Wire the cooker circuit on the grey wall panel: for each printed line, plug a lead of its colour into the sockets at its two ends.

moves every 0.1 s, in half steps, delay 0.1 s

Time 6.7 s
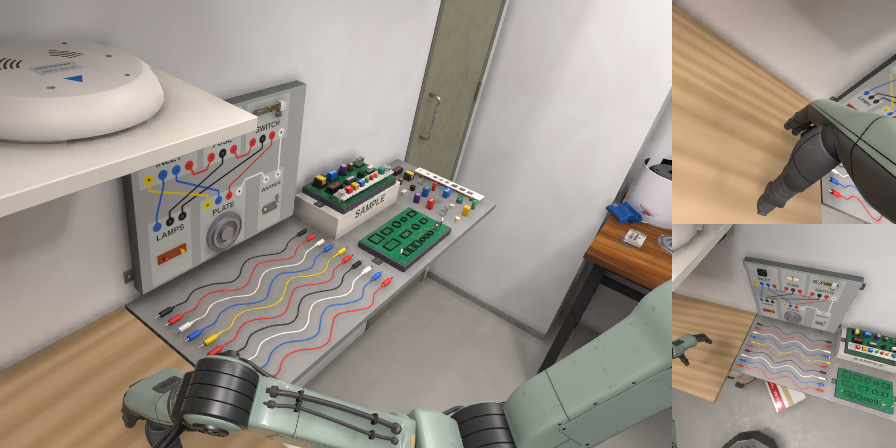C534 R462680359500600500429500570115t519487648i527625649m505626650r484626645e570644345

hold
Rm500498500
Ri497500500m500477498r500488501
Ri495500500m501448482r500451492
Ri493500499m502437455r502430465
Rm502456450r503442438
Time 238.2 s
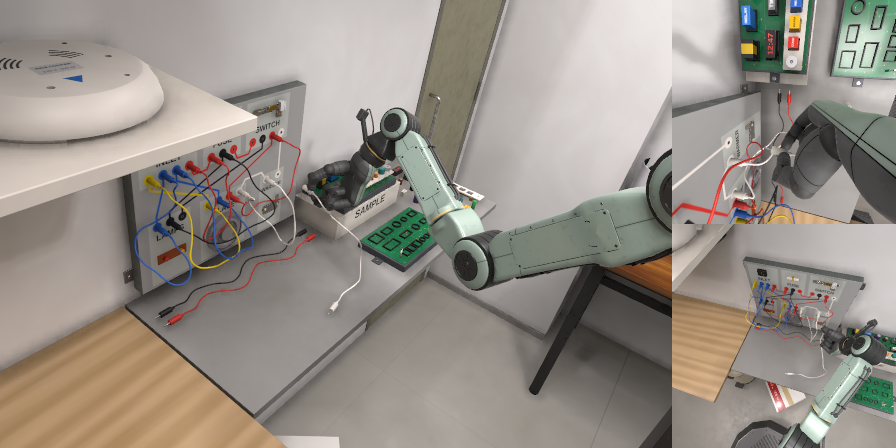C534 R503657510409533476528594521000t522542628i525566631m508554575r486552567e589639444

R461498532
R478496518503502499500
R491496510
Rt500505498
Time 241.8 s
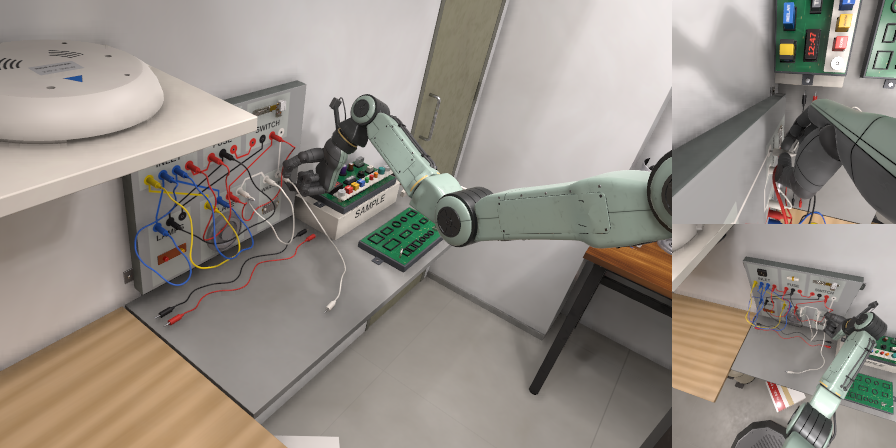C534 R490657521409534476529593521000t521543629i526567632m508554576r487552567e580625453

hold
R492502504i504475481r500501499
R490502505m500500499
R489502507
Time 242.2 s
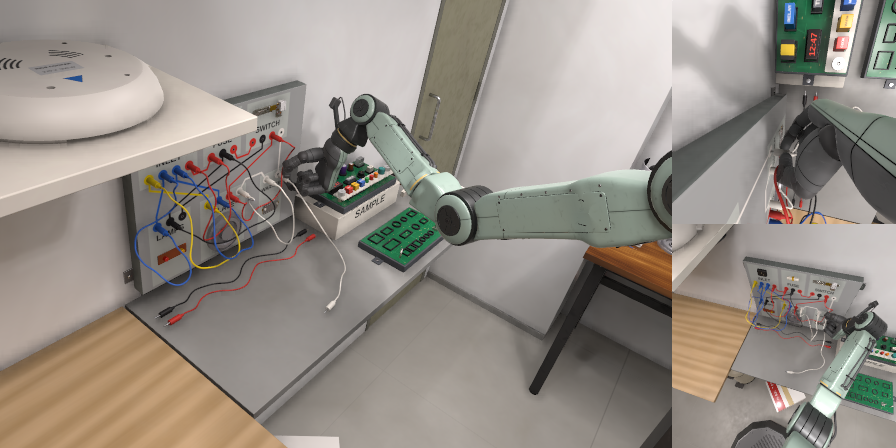C534 R489657521409534476529593521000t519543628i525567632m508554576r487551568e579625453

R487502508
R486502510
R484502510
R484502512
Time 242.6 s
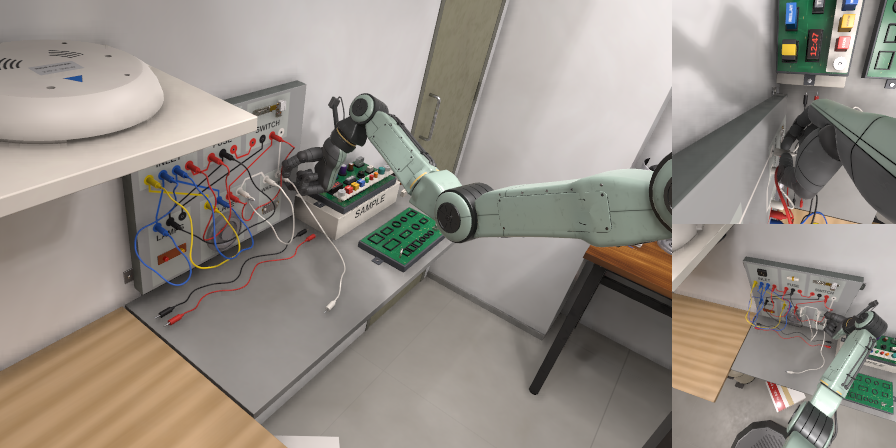C534 R489656521409534476529593520000t518544628i525567632m508554576r487552567e579623454

R486502512
R486504510
R484502512
hold
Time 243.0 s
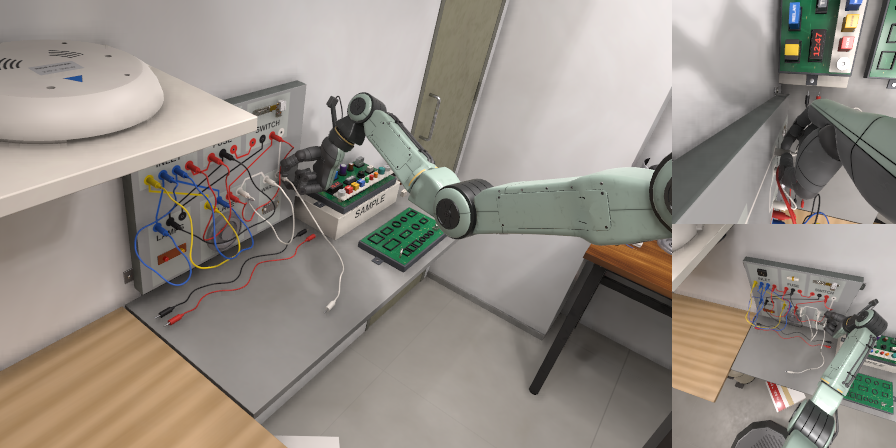C534 R488656522409534476529593520000t518544628i525567632m508554576r487552567e578622455

R483504514
R489504509
R495504503
hold
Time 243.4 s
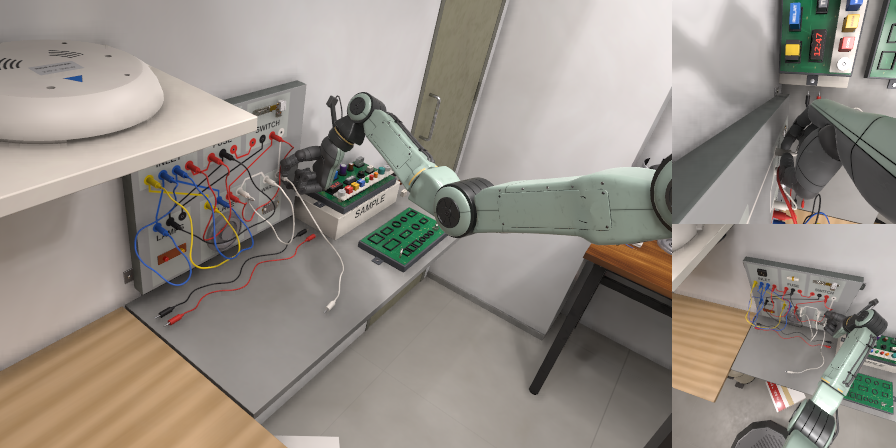C534 R488656522409534476529593521000t517544628i525567632m508554576r487552567e578622455

hold
R497502503i505475482
R503500505t507517491i504482487m500499503r500499503
R518494508t505504497i500497494m500498508r500497508
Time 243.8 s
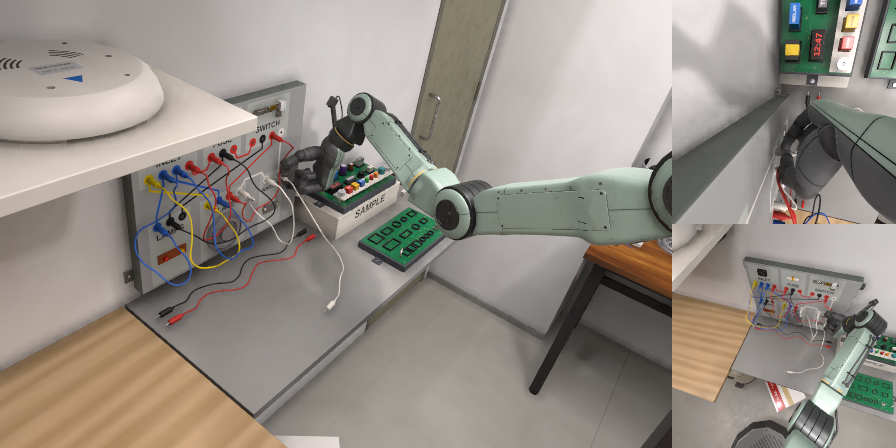C534 R488656522409534476529593521000t518544628i525567632m508554576r487552567e578623454

R542486513t505494501i499508498m500499508r500498507
R579472523t503493501i499510498m500500506r500498508
R604464522501498503500t501492501r500499506
R599470504513490504500t500497500m500500503
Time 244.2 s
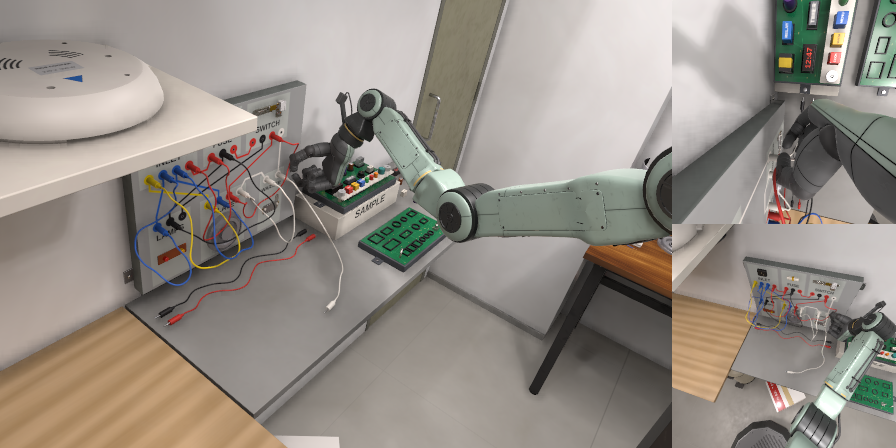C534 R496653525409534476530593521004t522540628i524573630m508552584r487549576e583625455

R585482485525482506500m500500505
R571490468533476508500i500499500
R566494456541470509500i500499500
R567498448546466508500
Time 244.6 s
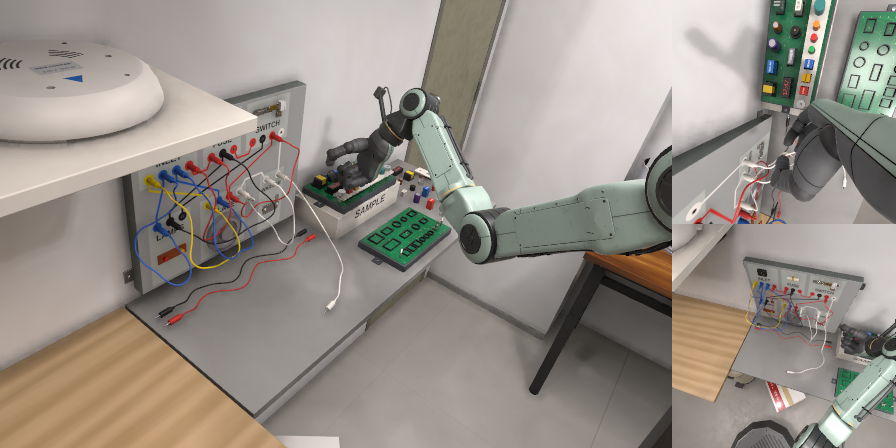C534 R516648523410534472522589539009t522536628i523577630m508552589r487548580e595636451

R571498443553464506500
R574498439557464505500
R570498436558464502500
R565502434559464498500
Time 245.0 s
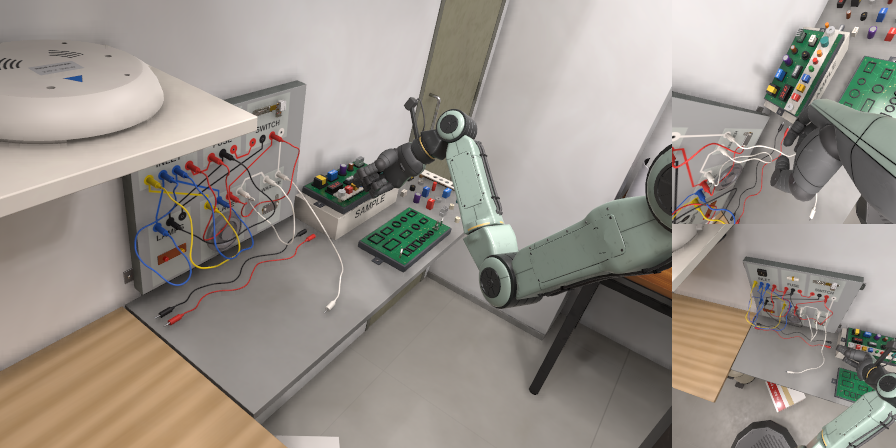C534 R533648511417543465503567574009t522536628i523576630m508552590r487548580e606650436

R544516434554458494500
R516532436547452492500
R486550439537448491500
R464562441529444488500
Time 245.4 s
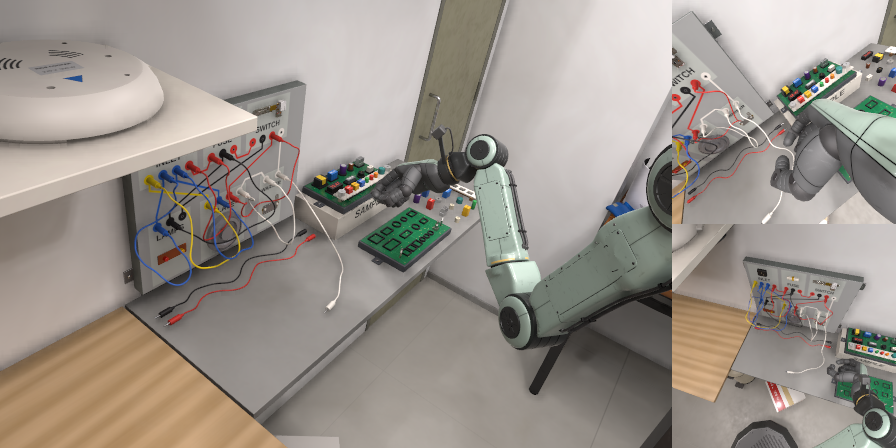C534 R543652497430561462478531592009t522536628i523576630m508552590r487548580e613658421

R456566440527442488500
R456566440528444490500
R458566439529444494500
R459566437528444496500
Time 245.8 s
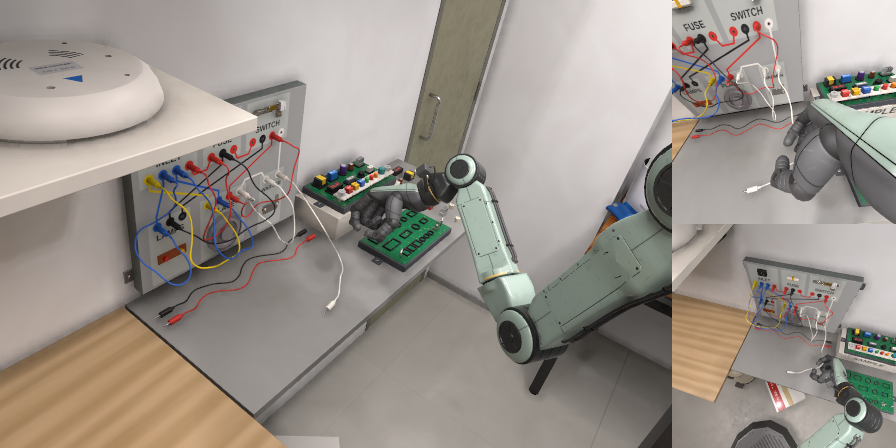C534 R536667483454575453441515580009t522536628i523576630m508552590r487548580e611660416

R460566439528446496500
R464566447526452498500
R479564466516470501500
R493558487506488502500
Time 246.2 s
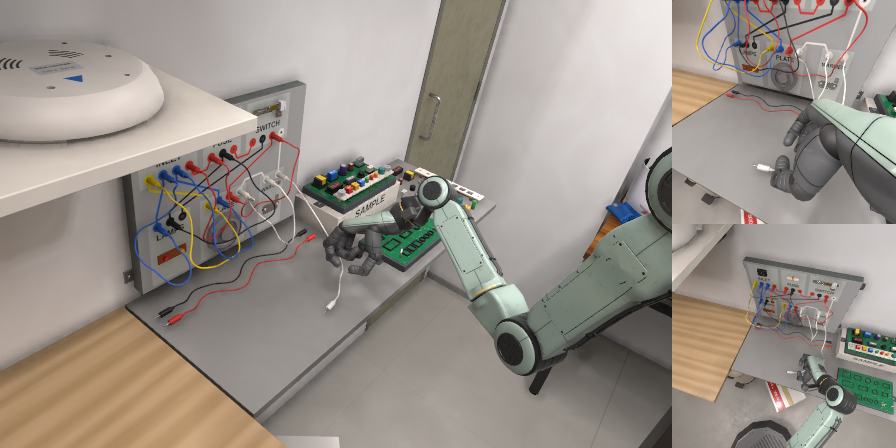C534 R528683470476586456414502551009t522536628i523576630m508552590r487548580e609661411

R501540498502498501500
R502520501
R500508500
hold
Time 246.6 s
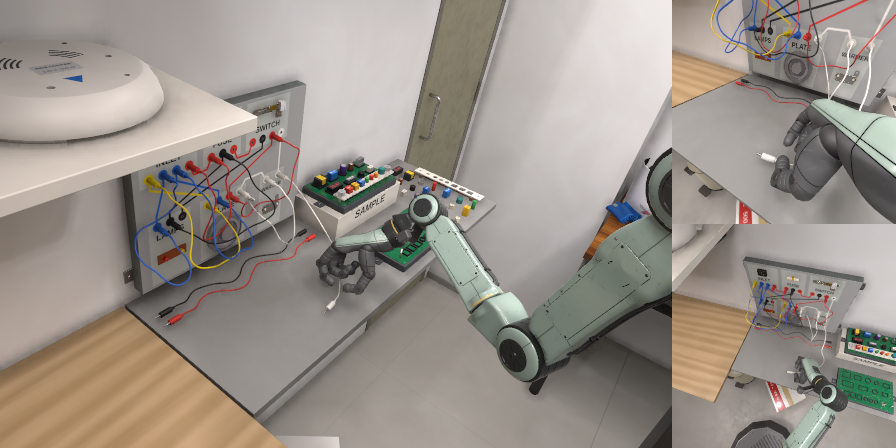C534 R528692468478587457411500546009t522536628i523576630m508552590r487548580e610662409

hold
hold
R493516487500502500500
R487534475500504500500
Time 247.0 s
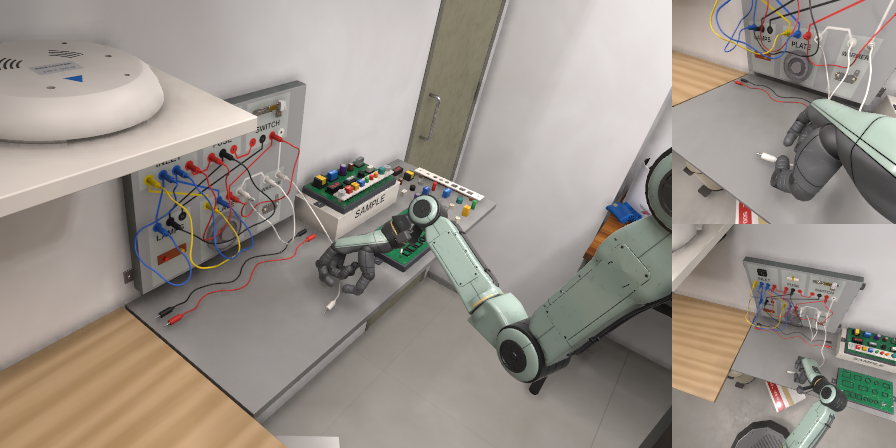C534 R527692468478587457411500546009t522536628i523576630m508552590r487548580e610662409

R488536477
R492530487500502500500
R497522495
R501514498
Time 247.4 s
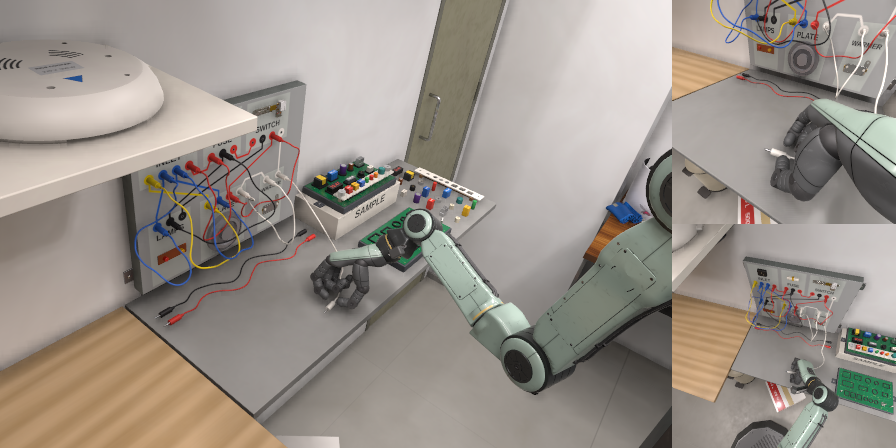C534 R525699464477587457412500548009t522536628i523576630m508552590r487548580e611663405

hold
R500502500
hold
hold
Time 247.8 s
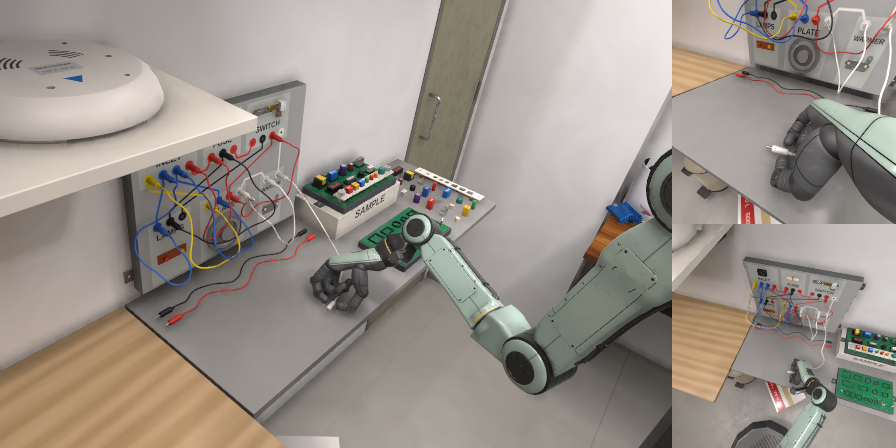C534 R525701464477587457412500548009t523537628i523576630m508552590r487548580e612663405

R503502499t499502500i500497500
R503502497t500504500i501495500
R503502497
Ri501495500
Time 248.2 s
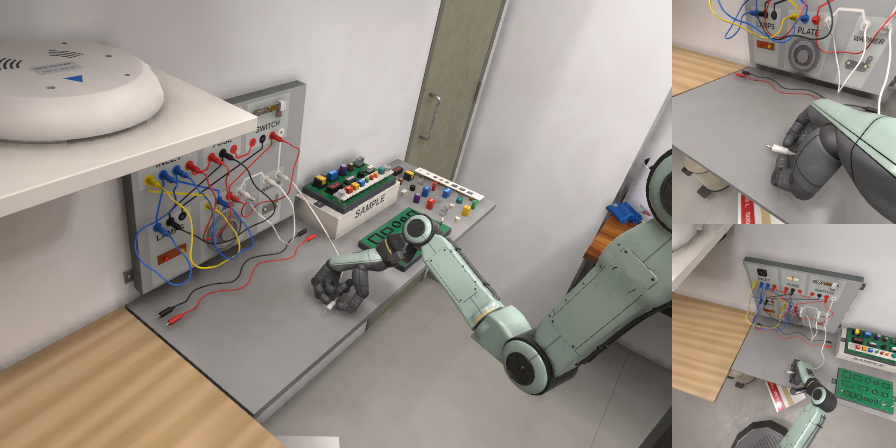C534 R525701463477587457412500548005t523539628i524573630m508552590r487548580e612663404

Ri500495500
Ri500495500
Rt499503500i500495500
Rt499500500i500499499
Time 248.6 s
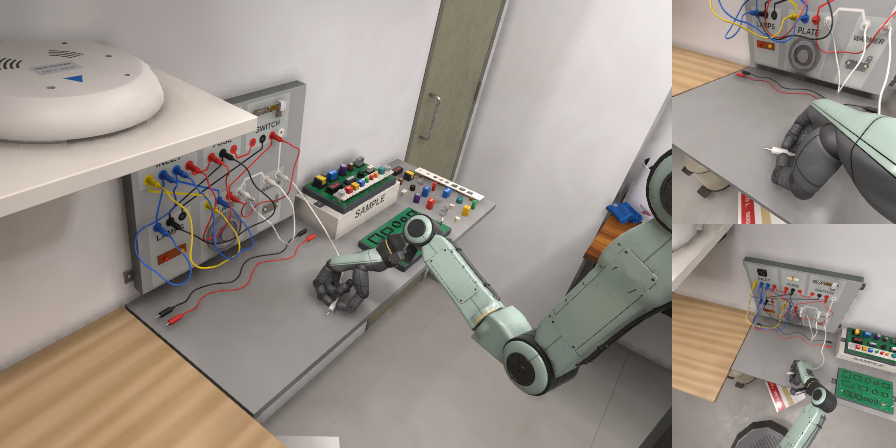C534 R526701463477587457412500548001t523540628i525568631m508552590r487548580e612663404

R500496500t500503499i501497498m500500498r500500498
R501472503497504501500t500506498i501494497m500499496r500500496
R501442509491510501500t501505498i501495498
R502424520476524503500t500503499i500498499m500500496r500500496
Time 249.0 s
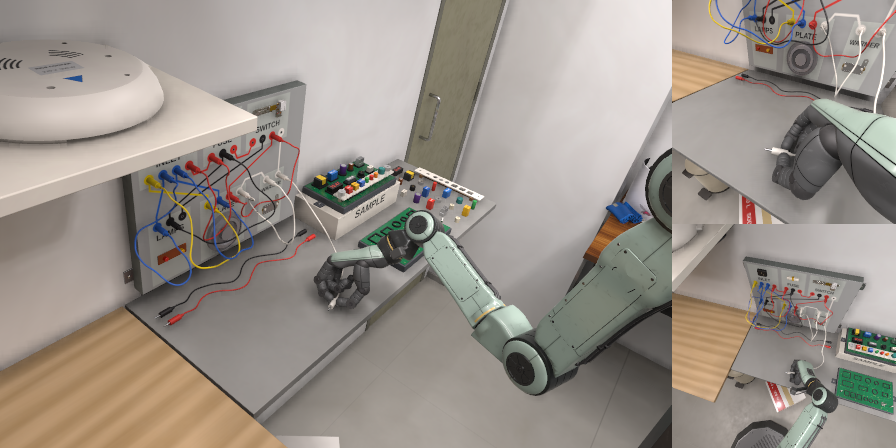C534 R526697464475587456414501550000t522541628i525566630m508552587r487548577e612663404

R504420533463538505500m500500496r500500497
R504418539456544507500i500497499m500500496r500500497
R505418537452544506500t501504498i501496498m500500496r500501497
R505416537452544506500m500500496r500501497
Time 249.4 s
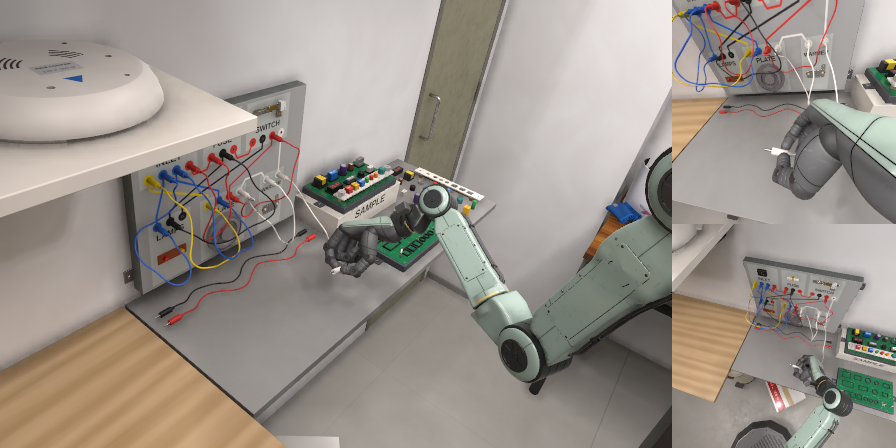C534 R526678470458571443431516571000t522541628i525566630m508552582r487549573e611662409

R506416535452544506500t501505498i501495498m500500497r500501497
R506416535452544506500t500506498m500501497r500501497
R504416535450542507500
R504416535450542507500i501494497m500501498r500501498
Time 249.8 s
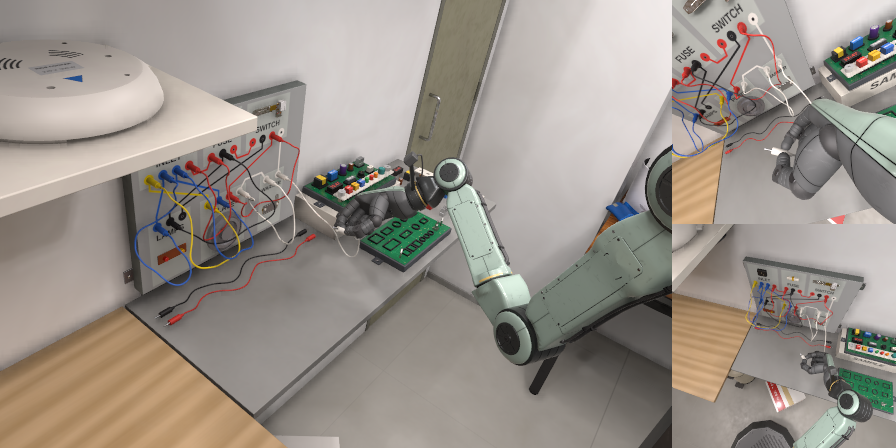C534 R526658478435546440457542579000t522542629i525566631m508553578r487550569e610660416

R501420536448540505500m500501499r500502499
R492428537447538502500
R482440543444534499500
R470456547442530497500
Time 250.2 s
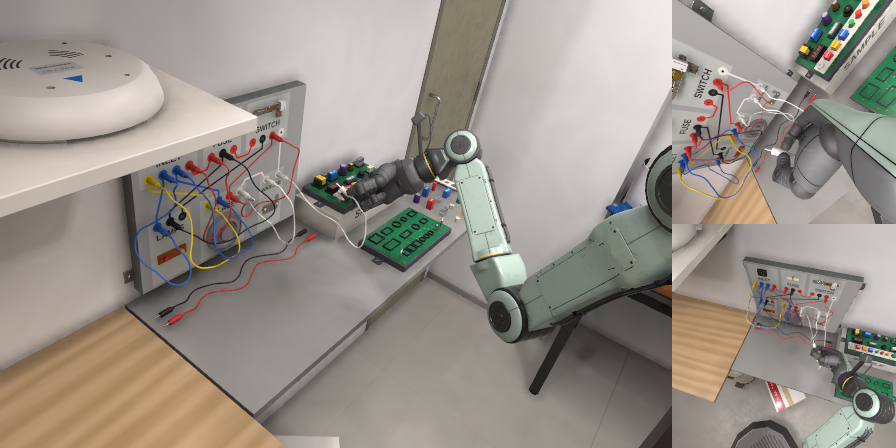C534 R524640487417522449479572566000t522542629i525566631m508554576r487552568e608656425

R462468549442526492500
R455476551440522490500
R452478552439522487500
R452480552440524483500
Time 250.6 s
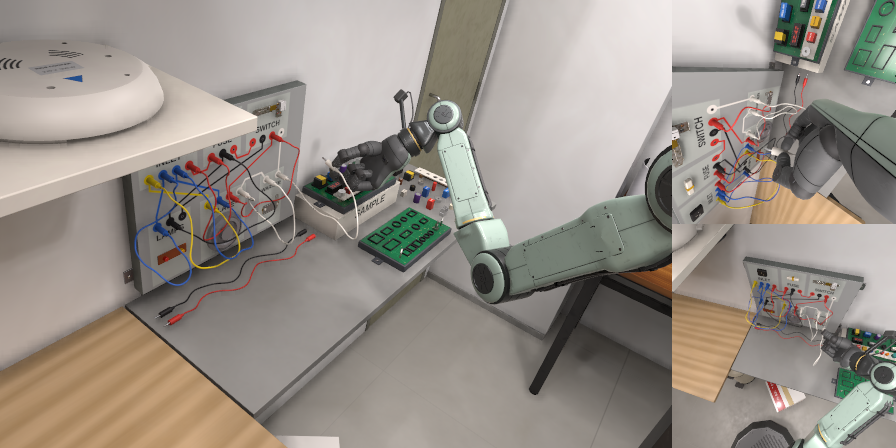C534 R514632498409507459495596529000t522542629i525566631m508554576r487552568e600646440

R450480553447522483500
R444486552464514487500
R442492551482508492500
R446498546
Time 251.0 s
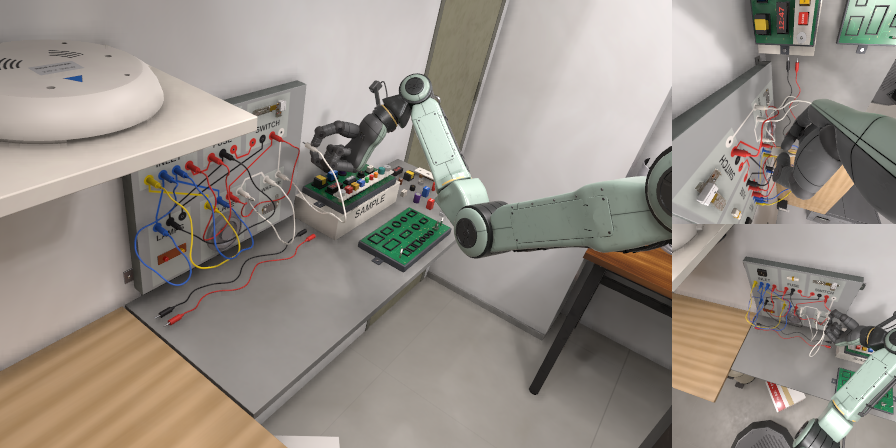C534 R502629510405506469508600495000t522542629i525566631m508554576r487552568e591631453

R454500538
R471500525
R485500514
Rm500500499
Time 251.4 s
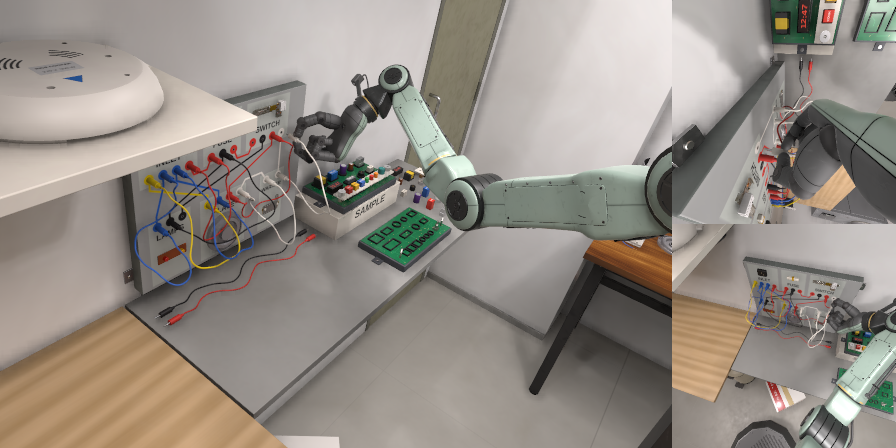C534 R493628517405506470508599493000t522542629i525566631m508554576r487552568e584621460

Rt501504498i501496498m500501500r500499500
Rt500503499i500497499m500500502r500499502
Rm500499503
Rm500499503r500499503
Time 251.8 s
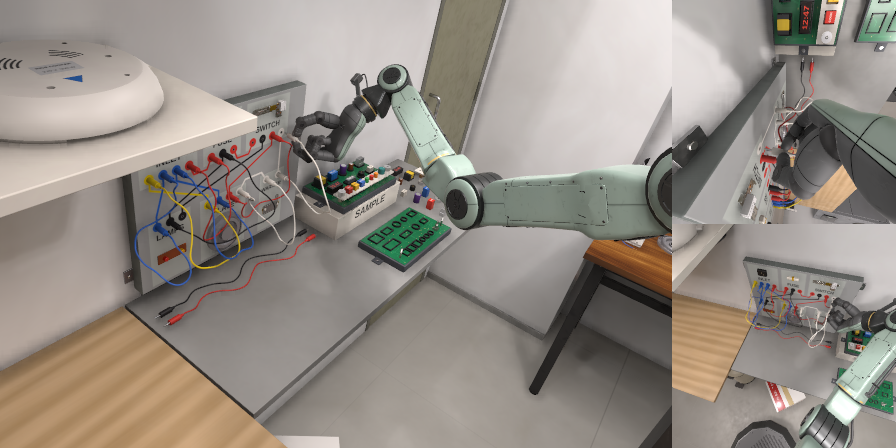C534 R493628517405506470508599494000t522542629i525566631m508554577r487551569e584620460

R495500503i501496498m500499503
R491500503
R490500505
R492500506
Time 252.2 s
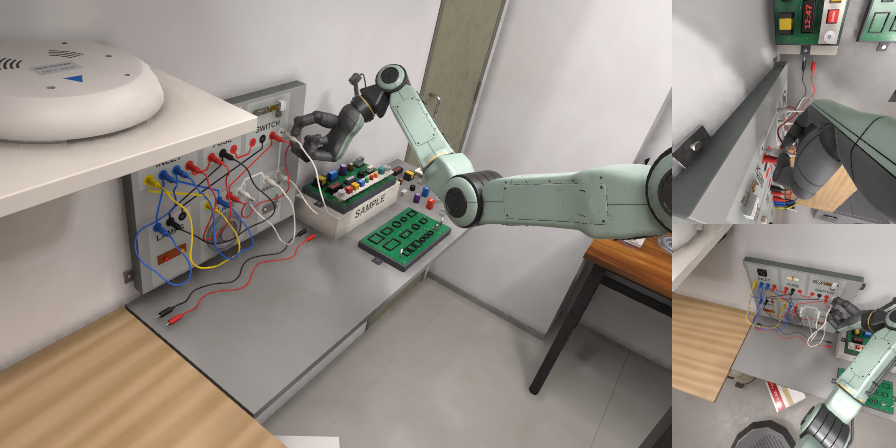C534 R491629518405506470508599494000t522541629i525566631m508553580r487550571e583619460

R496500507
R500500508
hold
hold
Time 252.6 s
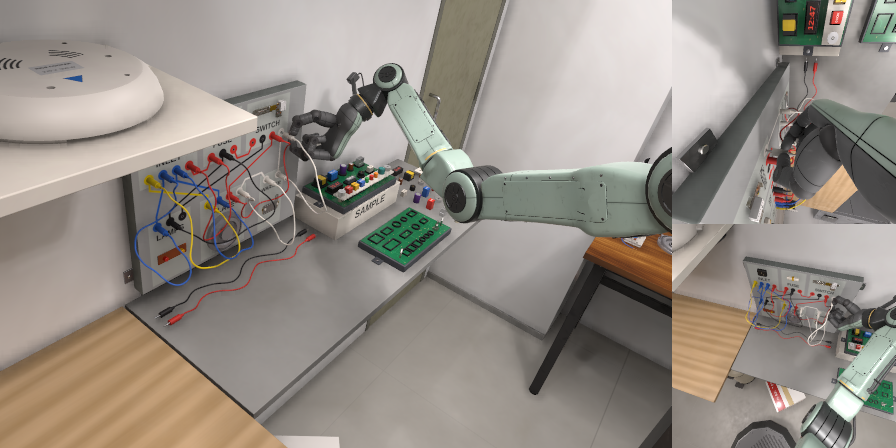C534 R491629519405506470508599494000t522541629i525566631m508553581r487550571e583617461

R499500502
hold
Rt501505498i501495498
Rt501507497i501493497m500501498r500500499
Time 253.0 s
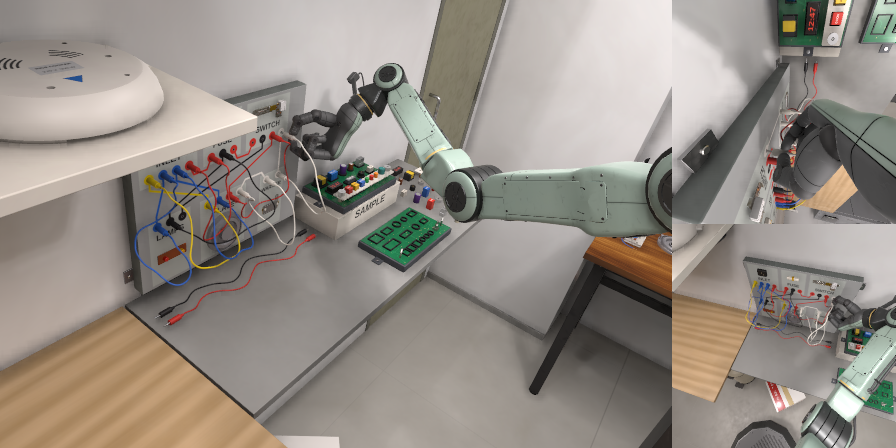C534 R491629520405506470508599494000t522541629i525566631m508553581r487550571e583617461

R497500501t501509496i501492495m500501497r500501498
R497500503t501508497i501492496r500501497
Rt502509496i502491495m500500498
R497500503t502510496m500500498
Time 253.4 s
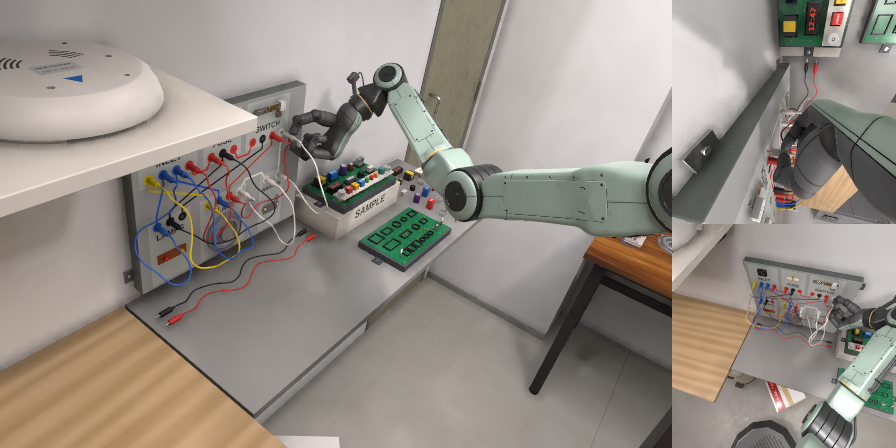C534 R491629520405506470508599494000t521542629i525566631m508554578r487551569e583617461

R495500503t502511495i502489494
R494500505
R492500504
R492500506
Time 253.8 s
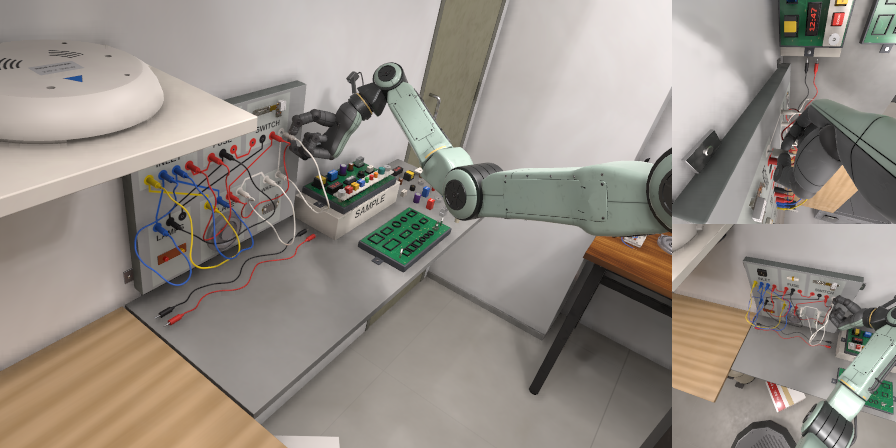C534 R490629520405506470508599494000t521542629i525566632m508554576r487551568e583616462

R492500506
hold
hold
R495502503t503513494i503487492
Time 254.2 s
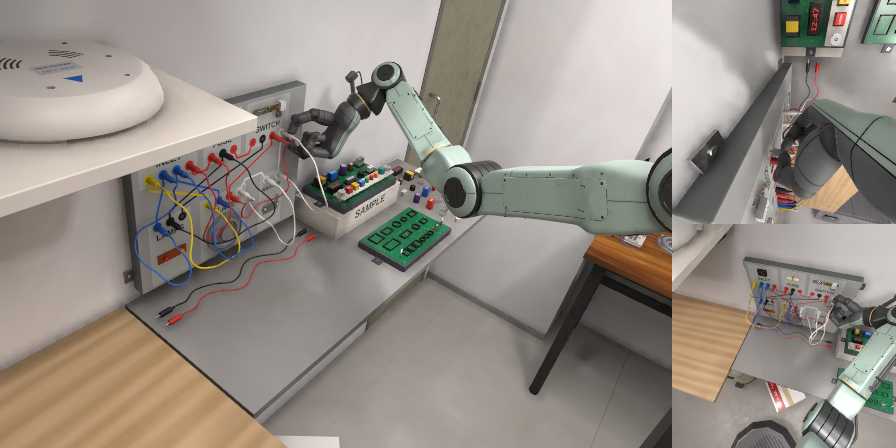C534 R490628521405506470508599494000t521542629i525566632m508554576r487551568e582615462

Rt504521489i505480487m500500501
R492500504t505525485i505476482
R492500504t505525485i504475482
R492502504m500500499
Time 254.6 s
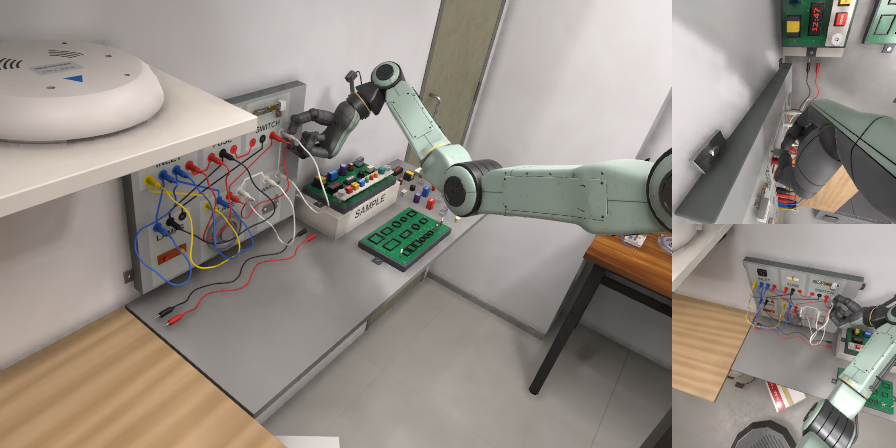C534 R489628521405506470508599494000t520543628i524567632m508554577r487551568e582615462

R490502505t506525485i506475481
R489500507
R487500508
R486502510
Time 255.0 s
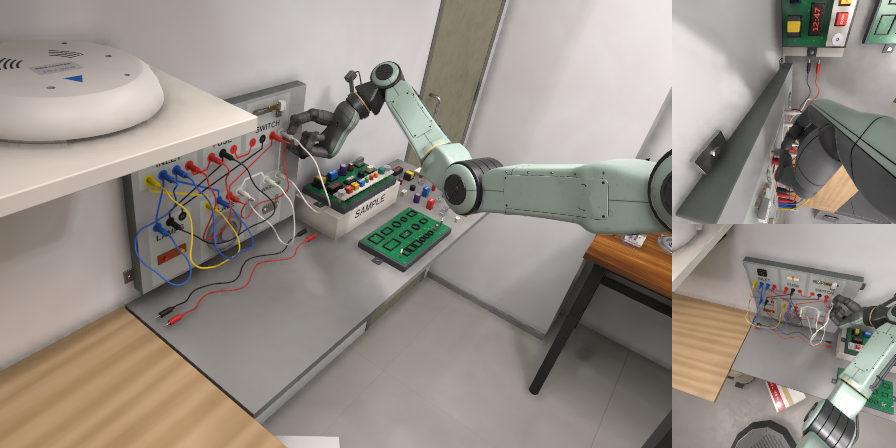C534 R489628521405506470508599494000t519544628i524567632m508554576r487551568e582614463

R484502512
R483500514
R484502512
R486502510
